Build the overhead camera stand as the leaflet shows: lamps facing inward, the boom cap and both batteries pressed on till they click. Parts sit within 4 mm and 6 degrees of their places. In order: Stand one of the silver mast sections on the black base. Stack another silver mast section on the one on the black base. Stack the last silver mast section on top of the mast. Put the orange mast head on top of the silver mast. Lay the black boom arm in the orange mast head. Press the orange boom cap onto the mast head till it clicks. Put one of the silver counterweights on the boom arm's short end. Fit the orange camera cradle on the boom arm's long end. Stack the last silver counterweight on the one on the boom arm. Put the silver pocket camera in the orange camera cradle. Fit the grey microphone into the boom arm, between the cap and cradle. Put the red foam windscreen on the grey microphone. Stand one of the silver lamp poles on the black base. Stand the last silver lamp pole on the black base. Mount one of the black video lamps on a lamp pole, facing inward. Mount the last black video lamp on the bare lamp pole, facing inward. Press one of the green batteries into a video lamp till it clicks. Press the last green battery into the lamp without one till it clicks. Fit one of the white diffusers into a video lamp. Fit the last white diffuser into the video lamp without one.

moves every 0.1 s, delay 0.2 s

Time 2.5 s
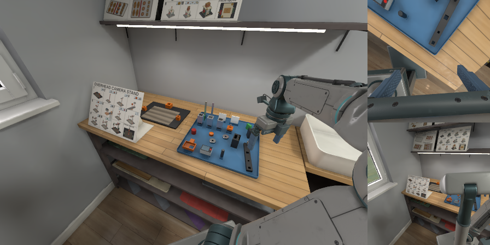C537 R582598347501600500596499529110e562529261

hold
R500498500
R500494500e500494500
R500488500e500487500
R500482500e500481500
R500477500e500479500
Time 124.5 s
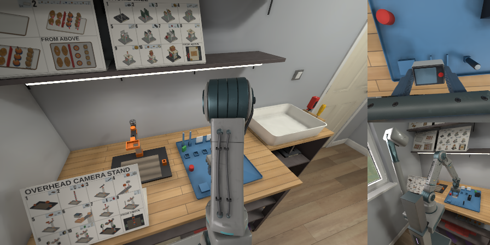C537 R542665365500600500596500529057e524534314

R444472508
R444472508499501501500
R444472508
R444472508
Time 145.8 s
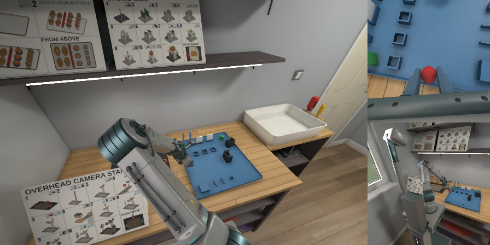C537 R513673388540587529557501418029e468560311

R455461520500483500500
R454462521500482499500
R453461520500482499500
R453461520500482500500
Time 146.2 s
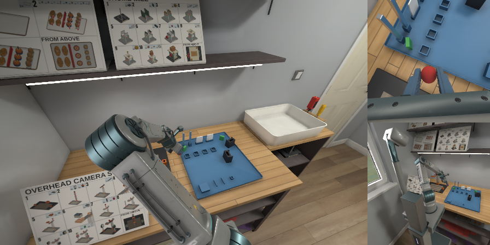C537 R494655396532587538576500435029e470552302

R454461520500482500500
R454461520500482500500
R453461520500482500500
R453461520501481500500
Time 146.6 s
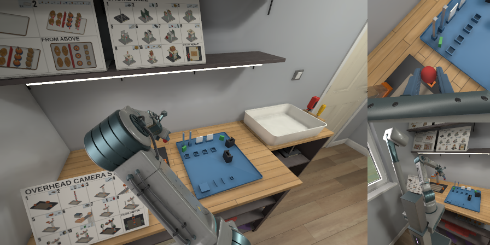C537 R471635406520587546592500461029e475547300

R453461519501481501500
R454461519500482500500
R455463518500483500500
R458470517500484500500
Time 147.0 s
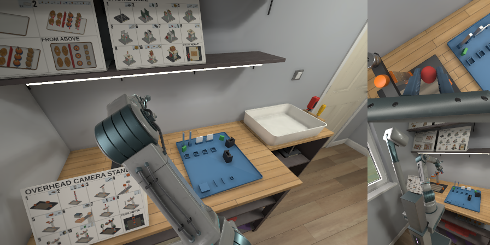C537 R453620413508587549599500485029e478547304

R471489512500489501500
R484507507501494501500
R493510503501497500500
R498504500
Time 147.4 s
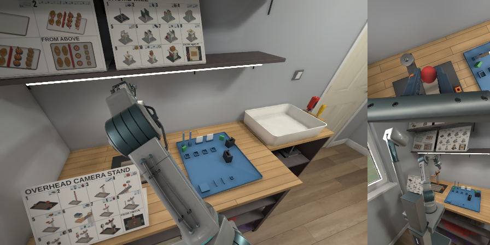C537 R439615418499587550600500502029e477550309

hold
hold
hold
R497500491
R493501481
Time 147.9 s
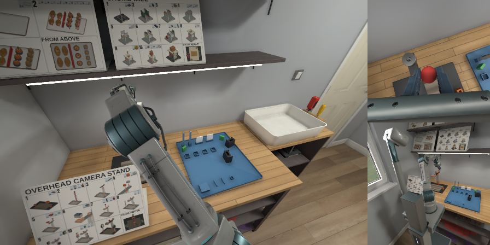C537 R439616418499586550600500503029e477551310

R490501472
R490501469
R491501473
R493501480499500500500
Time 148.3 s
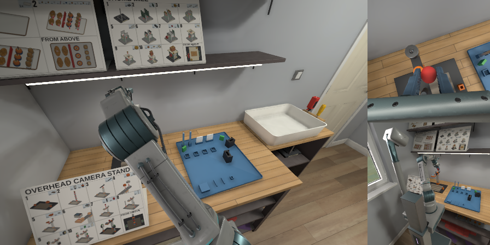C537 R436616409499586550600500503029e476547301

R496501490
hold
hold
hold
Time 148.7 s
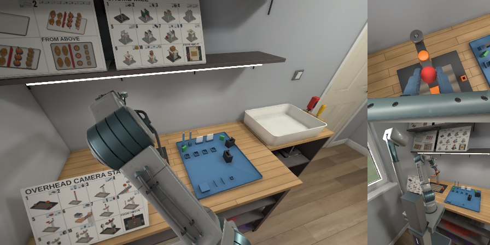C537 R433617402499587550600500503029e476545298

hold
R500502500
R500503501
R500503501
R500503501
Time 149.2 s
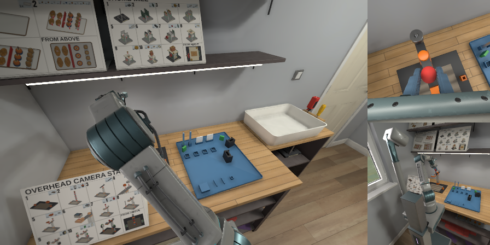C537 R433617402499587550600500503029e476546298

R501504500
R501505500
R500506500
R500506500
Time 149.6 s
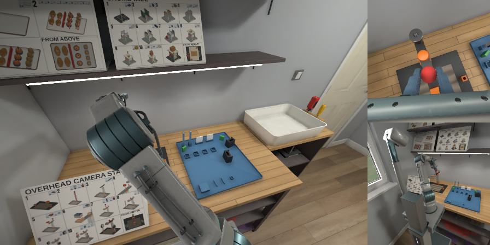C537 R433619403499587550600500503029e476546298

R500506500
R500506500
R500506500
R500506500
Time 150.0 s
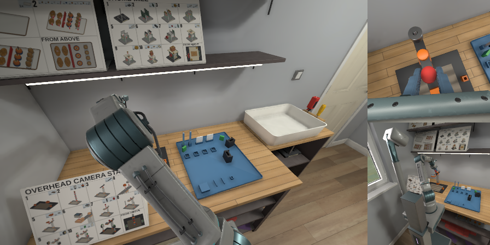C537 R433622403499587550600500503029e475547299

R500506500
R500507500
R500507500
R500506500
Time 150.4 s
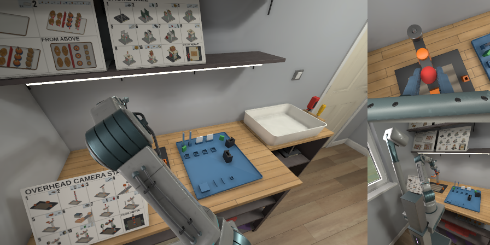C537 R433624403499587550600500503029e474547299

hold
hold
hold
hold
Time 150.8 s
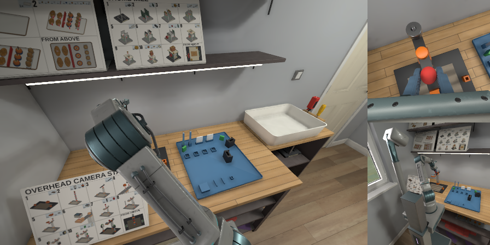C537 R433626403499587550600500503029e474548299

R500500500500499501514
hold
R501500500500500500500
hold
hold
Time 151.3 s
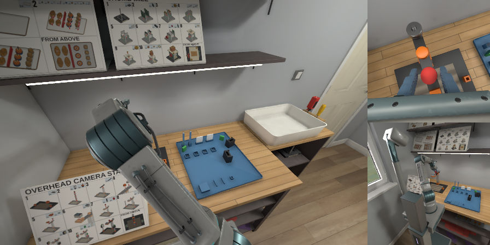C537 R433626403498587550600500503043e474547299

hold
R501486501
R504473501500500500497
R518469504497498500500
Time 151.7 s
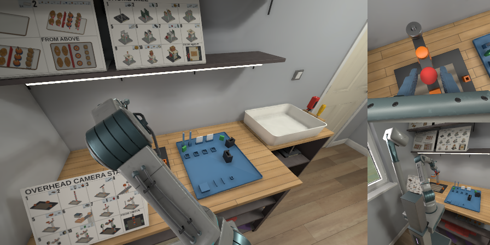C537 R433624403498587550600500503043e475547299

R533474509494497500500
R547490513491495499500e525491516
R555508515489494499495
R557518516488494499500
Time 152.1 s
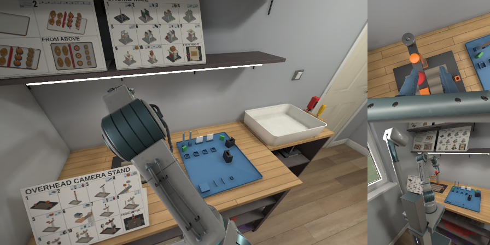C537 R446614406497590543600500508040e484542302

R557520518489494498497
R554523520489494498500
R551526521489495498497
R550528525489495498500
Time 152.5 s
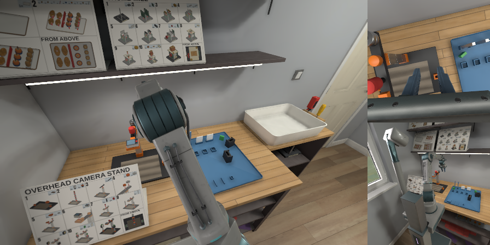C537 R470622414496596526599500517032e494543315

R549529528490494498497
R548528530490494497500
R546526531490495497500
R538531526492496498500
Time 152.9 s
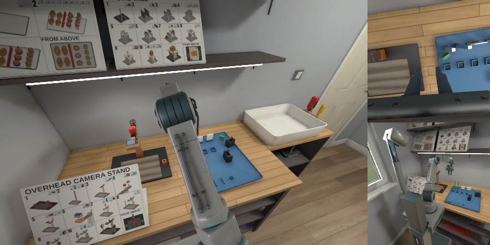C537 R492635426498600510597500525026e502555334

R528537519494497499500
R515534510
R505527504500500499500
R500515500
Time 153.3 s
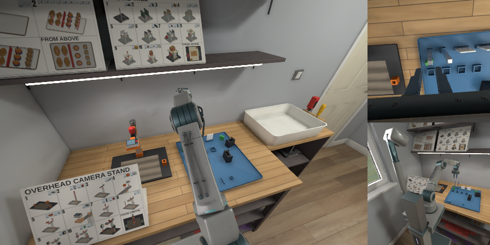C537 R505651434499600500595501530026e508570347

hold
hold
hold
hold
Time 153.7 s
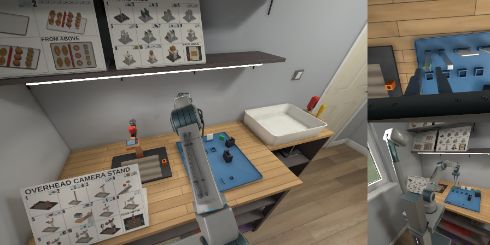C537 R505653434500600500596500530026e507571348

hold
R499500500
hold
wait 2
R500510498
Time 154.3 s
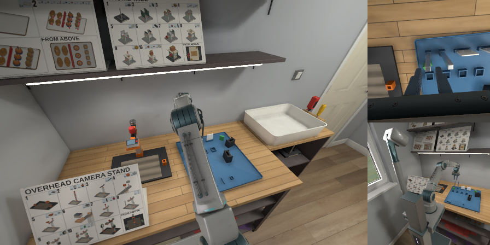C537 R505653434500600500596500530026e507571348

R499521497
R499527498499499500500e494510504
R499528499
R500529500
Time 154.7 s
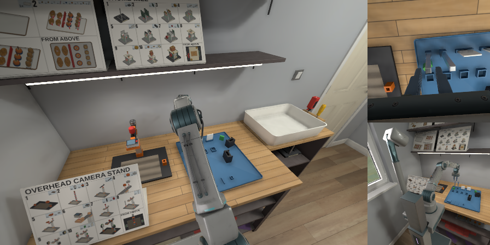C537 R504659433500600500595500530026e506573349

R501529500
R501526500
R500521500
R500513500
